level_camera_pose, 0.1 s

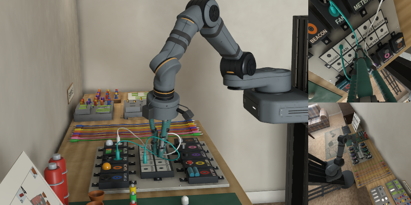R 2 458 1383, -8 96 27, -21 -28 93, 15. Camera 515, -1 21 98, 100 3 0
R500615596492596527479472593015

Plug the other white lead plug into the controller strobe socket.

R500614596492596527479472594030
